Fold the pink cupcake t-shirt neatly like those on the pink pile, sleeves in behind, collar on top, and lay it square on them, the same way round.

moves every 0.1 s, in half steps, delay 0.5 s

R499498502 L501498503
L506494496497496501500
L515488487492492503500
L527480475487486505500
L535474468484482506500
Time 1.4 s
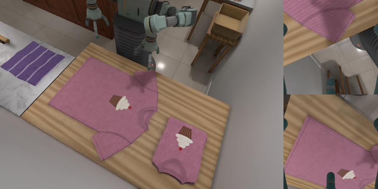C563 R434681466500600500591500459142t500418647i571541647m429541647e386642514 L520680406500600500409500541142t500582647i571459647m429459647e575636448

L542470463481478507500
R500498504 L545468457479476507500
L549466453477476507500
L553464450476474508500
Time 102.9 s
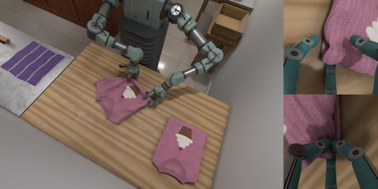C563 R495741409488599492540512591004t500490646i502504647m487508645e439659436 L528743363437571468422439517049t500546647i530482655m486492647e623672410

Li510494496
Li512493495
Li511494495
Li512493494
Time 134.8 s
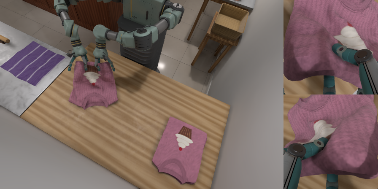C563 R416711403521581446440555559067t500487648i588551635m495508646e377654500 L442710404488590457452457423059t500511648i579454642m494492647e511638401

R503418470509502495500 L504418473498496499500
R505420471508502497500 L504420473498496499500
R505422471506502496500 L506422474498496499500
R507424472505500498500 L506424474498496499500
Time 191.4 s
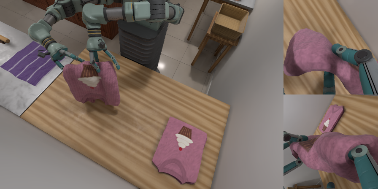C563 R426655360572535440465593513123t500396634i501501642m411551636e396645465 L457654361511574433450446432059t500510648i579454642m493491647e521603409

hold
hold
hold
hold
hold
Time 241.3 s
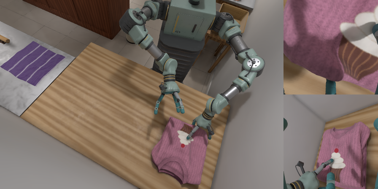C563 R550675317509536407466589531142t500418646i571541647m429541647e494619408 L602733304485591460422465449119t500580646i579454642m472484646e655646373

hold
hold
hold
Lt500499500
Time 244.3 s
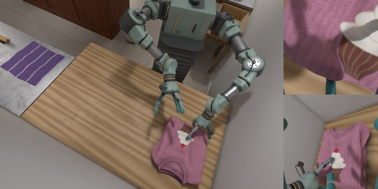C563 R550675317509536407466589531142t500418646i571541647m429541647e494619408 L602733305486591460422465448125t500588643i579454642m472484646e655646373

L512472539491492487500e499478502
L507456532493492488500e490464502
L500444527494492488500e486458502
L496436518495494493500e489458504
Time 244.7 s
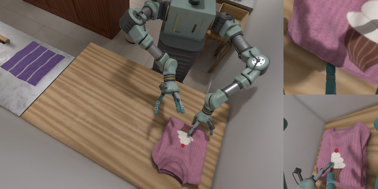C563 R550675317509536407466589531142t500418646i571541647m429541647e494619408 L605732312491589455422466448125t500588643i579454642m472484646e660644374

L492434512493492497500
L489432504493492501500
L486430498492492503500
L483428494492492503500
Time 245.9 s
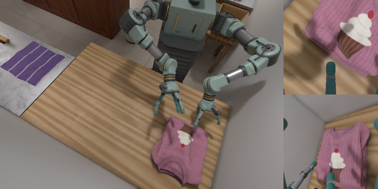C563 R550675317509536407466589531142t500418646i571541647m429541647e494619408 L603706316503583444427464443125t500588643i579454642m472484646e659627377

L491432482490498506500
L489432481490498506500e492476507
L489436481490498506500e490478506
L488436479490498506500
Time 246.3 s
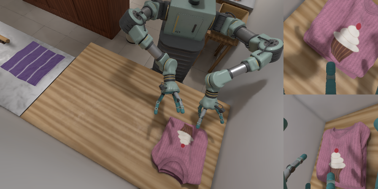C563 R550675317509536407466589531142t500418646i571541647m429541647e494619408 L601693312502579439430458443125t500588643i579454642m472484646e659621379

L490438480490496506500
L489442481490498506500
L489444481490498506500
L489448481490498506500
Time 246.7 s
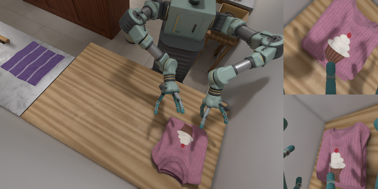C563 R550675317509536407466589531142t500418646i571541647m429541647e494619408 L600684309500576435432453444125t500588643i579454642m472484646e659618380

L489450481493498505500
L491454482493498505500
L492456485494498504500
L492460485494498504500
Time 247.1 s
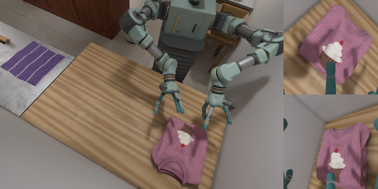C563 R550675317509536407466589531142t500418646i571541647m429541647e494619408 L598673305499572431435447446125t500588643i579454642m472484646e658613381

L493464488494498504500
L495474493
hold
hold
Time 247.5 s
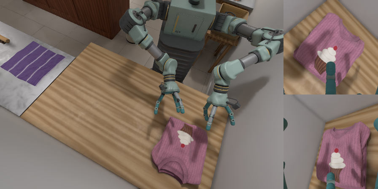C563 R550675317509536407466589531142t500418646i571541647m429541647e494619408 L596666302497570428437443447125t500588643i579454642m472484646e656612382

hold
hold
hold
L501498503
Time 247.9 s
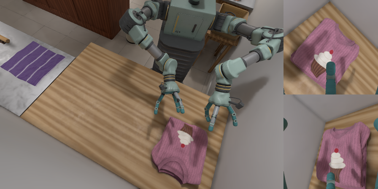C563 R550675317509536407466589531142t500418646i571541647m429541647e494619408 L595661300497568426438441448125t500588643i579454642m472484646e655611382

hold
L502500501
hold
L501498503
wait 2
R498498504 L496496503
R490498506 L489498504500502500500 B500500503
R482498509499502502500 L480498504500504500500 B501500506
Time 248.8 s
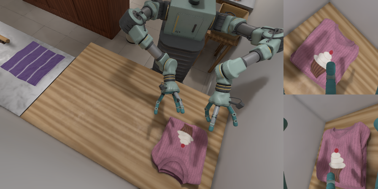C563 R550675317509536407466589531142t500418646i571541647m429541647e494619408 L595662299497568426438441448125t500588643i579454642m472484646e655611382

R472498511499504502500 L471498506500506500500 B501500510
R464496514500508500500 L460496505500506500500 B501501513
R456498517500508500500 L451496505500508500500 B501501516
R449496522500510500500 L443496508500508500500 B502501519
R442498523500510500500 L437498507500510500500 B502501521
R437498525500512500500 L428498507500512500500 B502501522
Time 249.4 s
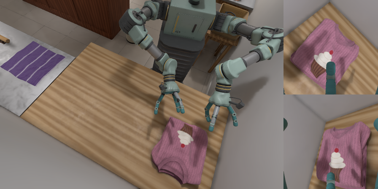C563 R550675317510536407466589531142t500418646i571541647m429541647e494619408 L595662299497568426438441448125t500588643i579454642m472484646e655611382

R432498525500512500500 L423498507500512500500 B502501523
R431496529500512500500 L422496509500512500500 B503501524
R429496528500512500500 L421496508500512500500 B503501525
R429498528500512500500 L422498509500512500500 B502501524
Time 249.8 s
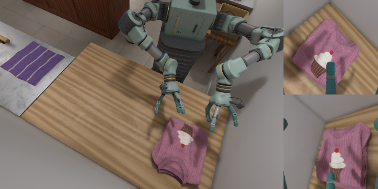C563 R550675317510536407465589531142t500418646i571541647m429541647e493619405 L596661299497568427439441448125t500588643i579454642m472484646e655611384

R432498525500512500500 L425498508499512502500 B502501524
R434496526500512500500e464498525 L429496510497512501500 B502501522
R441496525500512500500e470496521 L434496508497512501500 B502500521
R448498521500510500500 L440498504500510500500 B502500518
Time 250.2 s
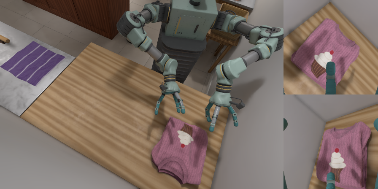C563 R550675316510536407465589531142t500418646i571541647m429541647e491619402 L596661299497568427438441448125t500588643i579454642m472484646e654612385

R453498519500510500500 L448498506500508500500 B502500516
R462496515 L455498505500506500500 B501501512
R472496511500506500500 L469498505500506500500 B500501509
R482496509 L480496506 B500500506
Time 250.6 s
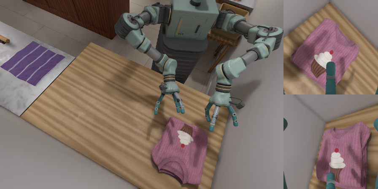C563 R550675317510536407466589531142t500418646i571541647m429541647e489619399 L596661299497568427439441448125t500588643i579454642m472484646e653613387

hold
R497498505
hold
hold
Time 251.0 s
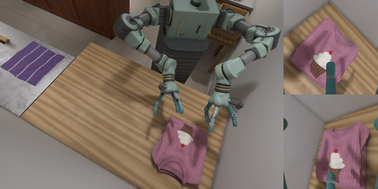C563 R549675317509536407466589531142t500418646i571541647m429541647e488618397 L594662299497568427438441448125t500588643i579454642m472484646e651614388

L503498504
hold
hold
R492502494499502502500e495518496
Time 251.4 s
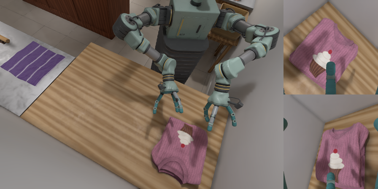C563 R548675317509536407466589531142t500418646i571541647m429541647e487618397 L594661299496568427438441449125t500588643i579454642m472484646e650614388

R482506487500504504500e487530496
R469514476502508505500e481546493
R464518469501508507500e481550493
R456524463503510508500e482560491
R453530459502510510500e490558489
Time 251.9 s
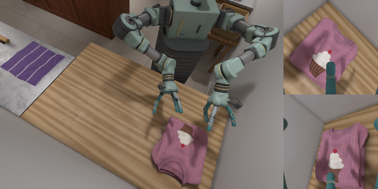C563 R548675317509536407466589531142t500418646i571541647m429541647e487618397 L593662299496568427438441449125t500588643i579454642m472484646e650614388

R448534457504512511500
R447538454503514512500
R447540452503514512500
R449544449502516514500
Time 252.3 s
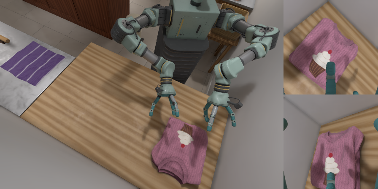C563 R543678313504537407465587533142t500418646i571541647m429541647e485624397 L593661299496568427438441449125t500588643i579454642m472484646e650614388

R450548447502516514500e520548476
R451552445502516514500e524558474
R451556445502512510500
R453558446501510507500
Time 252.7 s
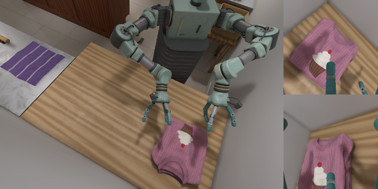C563 R534684305496539408462585537142t500418646i571541647m429541647e483631396 L593662299496568427438441449125t500588643i579454642m472484646e650614388

R453560446
R457562446498502504500
R461564448
R465564452497500501500
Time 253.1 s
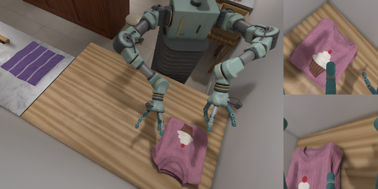C563 R524693295484539409459581542142t500418646i571541647m429541647e487640391 L593662299496568427438441449125t500588643i579454642m472484646e650614388

R473562460497500501500
R480560468
R487558476
R495554482
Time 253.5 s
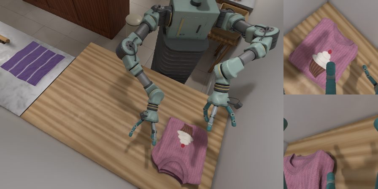C563 R517704285481539410458580543142t500418646i571541646m429541647e490648389 L593662299496568427438441449125t500588643i579454642m472484646e650614388

R500548487
R503542490
R503528495
R503512499
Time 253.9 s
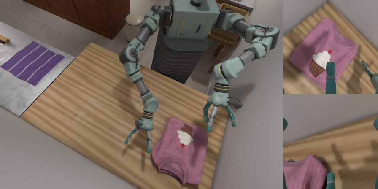C563 R513713279481538409458580542142t500418646i571541646m429541647e493654387 L593662299496568427438441449125t500588643i579454642m472484646e650614388

hold
hold
hold
hold
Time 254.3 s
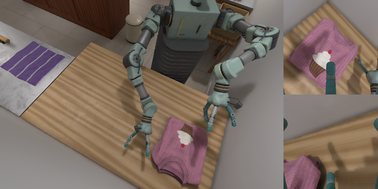C563 R512722276481538409458580542142t500418646i571541646m429541647e498662386 L593662299496568427438441449125t500588643i579454642m472484646e650614388

hold
R503494504
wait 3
R507496499
R512498494
R517498488
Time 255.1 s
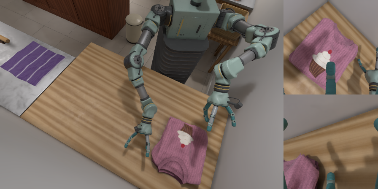C563 R513723276481538409458580542142t500418646i571541646m429541647e499664385 L593662299496568427438441449125t500588643i579454642m472484646e650614388

R519498485
R523496484
R526496484
R527494486
R528492487
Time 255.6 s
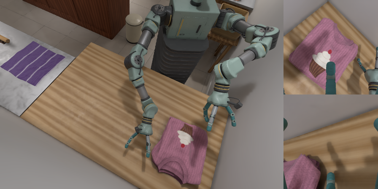C563 R513723275481538409458580542142t500418646i571541646m429541647e500664385 L593662299496568427438441449125t500588643i579454642m472484646e650614388

R528488487
R530486488
R530486488
R529488490
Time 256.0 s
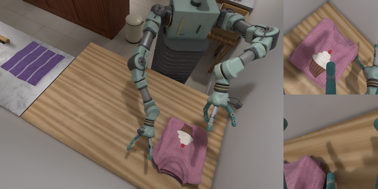C563 R517723272481538409458580542142t500418646i571541646m429541647e504665383 L593662299496568427438441449125t500588643i579454642m472484646e650614388

R527490491
R526492492
R523494493
R522494495
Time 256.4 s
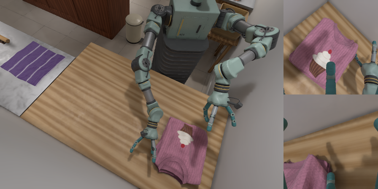C563 R522722269481538409458580542142t500418646i571541646m429541647e511665381 L593662299496568427438441449125t500588643i579454642m472484646e650614388

R514496498
hold
hold
hold
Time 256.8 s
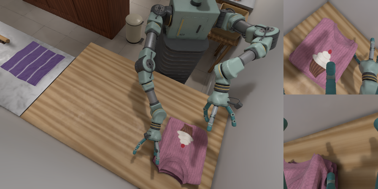C563 R526721267481538409458580542142t500418646i571541646m429541647e516666380 L593662299496568427438441449125t500588643i579454642m472484646e650614388

hold
hold
hold
R501496507
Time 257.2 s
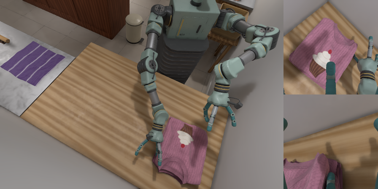C563 R528721266481538409458580542142t500418646i571541646m429541647e518667380 L593662299496568427438441449125t500588643i579454642m472484646e650614388

hold
hold
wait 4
R489496513
R478496518
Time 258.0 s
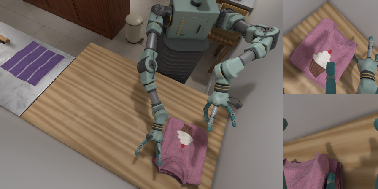C563 R528721266481538409458580542142t500418646i571541646m429541647e518667380 L593662299496568427438441449125t500588643i579454642m472484646e650614388

R465496526
R461496530
R460488536e441492516
R461476543
R477464547
R495454547500498500500
R512450548
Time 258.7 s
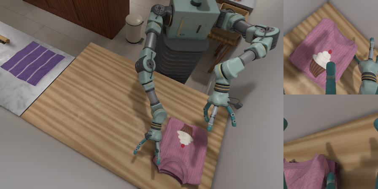C563 R524721268481538409458580542142t500418646i571541646m429541647e512665381 L593662299496568427438441449125t500588643i579454642m472484646e650614388

R520446550503496499500
R526446552
R527444555504496500500
R528446558
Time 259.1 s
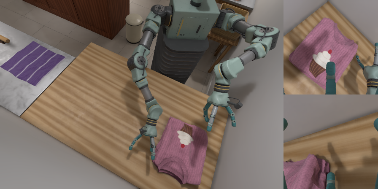C563 R518717275481538409458580542142t500418646i571541646m429541647e500661384 L593662299496568427438441449125t500588643i579454642m472484646e650614388

R528446558504496500500
R530450557
R532454553504496500500
R535460548
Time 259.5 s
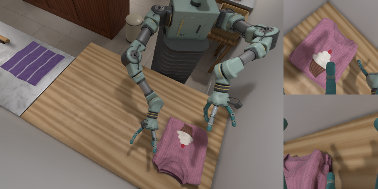C563 R521710282482539409458580542142t500418646i571541646m429541647e493654387 L593661299496568427438441449125t500588643i579454642m472484646e650614388

R536462544504496500500
R538466541
R537468538503496499500
R535472533503498499500
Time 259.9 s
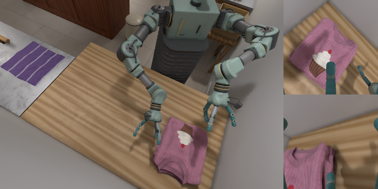C563 R525702290484540410457579543142t500418646i571541646m429541647e489649389 L593662299496568427438441449125t500588643i579454642m472484646e650614388

R531476528503498499500
R522484519
hold
hold
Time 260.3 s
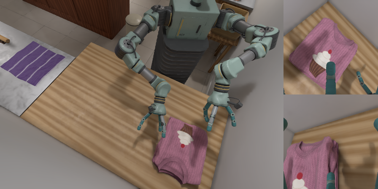C563 R531696298486542411456578544142t500418646i571541646m429541647e487643391 L593662299496568427438441449125t500588643i579454642m472484646e650614388

hold
hold
hold
R504496502
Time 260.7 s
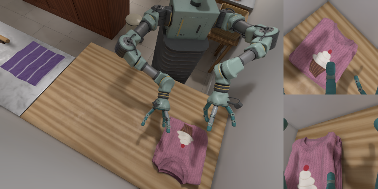C563 R535693302487544411456578545142t500418646i571541646m429541647e488642391 L593662299496568427438441449125t500588643i579454642m472484646e650614388

R504496500
hold
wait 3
R506498492e519498489
R510500478497500501500
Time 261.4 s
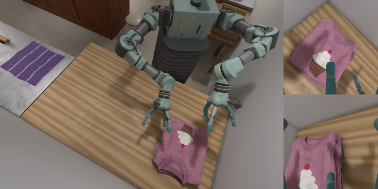C563 R536693302487544411456578545142t500418646i571541646m429541647e488641390 L593662299496568427438441449125t500588643i579454642m472484646e650614388

R516502463495502502500
R517506455
R521514452493504501500
R518518453493504501500
R516524457491504500500
R514530462493504501500
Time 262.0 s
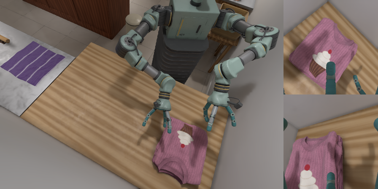C563 R536693301487544411456578545142t500418646i571541646m429541647e489641390 L593661299496568427438441449125t500588643i579454642m472484646e650614388

R511540468492504503500
R510550476492506503500
R506556483493506501500
R504558491
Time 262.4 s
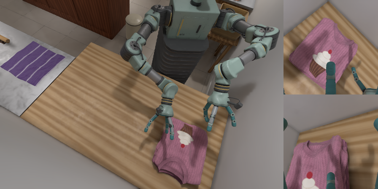C563 R539695293485541410456579543142t500418646i571541646m429541647e496644386 L593662299496568427438441449125t500588643i579454642m472484646e650614388

R502554496496504500500
R500550500497502501500
R499542502
R501534503
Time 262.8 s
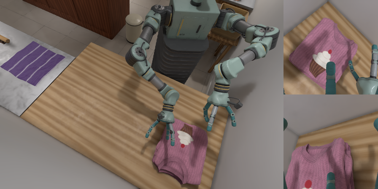C563 R541703286482536409457581540142t500418646i571541646m429541647e504653383 L593662299496568427438441449125t500588643i579454642m472484646e650614388

hold
R503508504
R501500503
hold
